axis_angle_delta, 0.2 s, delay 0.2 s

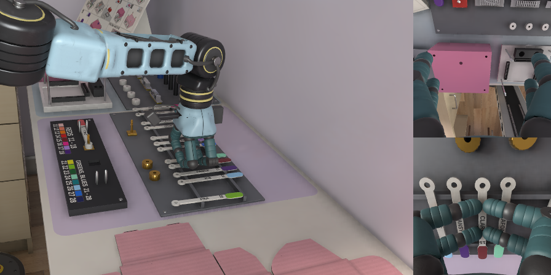R 537 -348 789, 0 0 -100, 1 100 0, 0, tips 19 -7 108, 19 8 108, -19 8 109, -19 -8 109. L 499 246 1023, 0 0 -100, 0 -100 0, 112, tips 19 66 131, 19 -66 131, -19 -66 131, -19 66 131. Base. Camera 243 -1046 1216, 38 82 -43, 92 -38 8

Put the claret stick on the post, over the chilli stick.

right position: -4.8 4.8 3.1; rotation: -0.01 0.01 1.00 25.6; thumb: 0.0 0.3 -0.2; index: 0.0 -0.4 -0.2; middle: 0.0 -0.4 -0.3; ring: 0.0 0.4 -0.3
left position: -0.1 0.0 0.0; rotation: 0.64 -0.77 0.07 0.1
base: 0.0 0.0 0.0
